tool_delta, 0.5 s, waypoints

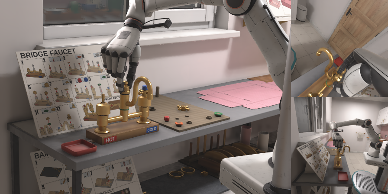R -51 386 1574, 1 100 -1, -46 -1 -89, 15, tips 21 42 176, 22 93 178, 10 64 89, -13 60 80, -32 59 73. Base. Camera 559, 1 26 97, 100 -4 0

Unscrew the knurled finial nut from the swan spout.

R500498493500499546501t500497501i500501499m499499510r499497510l502497508 B500500500
